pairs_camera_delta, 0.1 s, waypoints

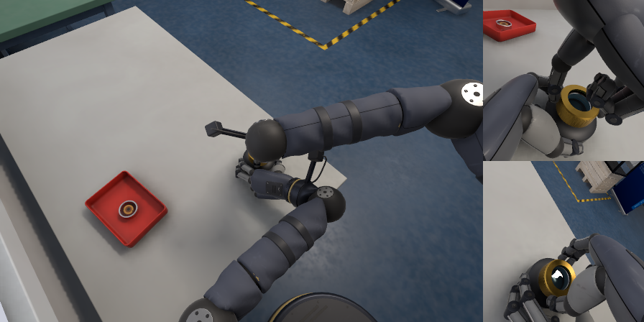R 48 -24 651, -3 51 86, 25 -83 50, 54, tips 15 11 125, 24 81 125, 6 80 126, -10 41 58, -21 40 53. L 48 5 680, -10 -39 91, 99 -8 7, 78, tips 15 -1 124, 24 -95 125, 6 -94 125, -10 -43 56, -22 -42 51. Camera 1458, 3 -51 -86

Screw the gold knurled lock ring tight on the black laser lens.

R: position x=+0 y=+0 z=+0 rotation rx=+0.0 ry=+3.4 rz=+5.1 grip=-15 thumb thumb_x=+2 thumb_y=+3 thumb_z=+0 index index_x=-1 index_y=-2 index_z=+0 middle middle_x=+0 middle_y=-4 middle_z=-1 ring ring_x=+0 ring_y=+0 ring_z=+2 little little_x=+0 little_y=+0 little_z=+2 | L: position x=+0 y=+0 z=+0 rotation rx=-0.5 ry=+0.0 rz=+0.3 grip=-14 thumb thumb_x=+1 thumb_y=-46 thumb_z=-8 index index_x=-2 index_y=+26 index_z=-1 middle middle_x=-1 middle_y=+22 middle_z=-3 ring ring_x=-1 ring_y=+0 ring_z=+0 little little_x=+1 little_y=+1 little_z=+1
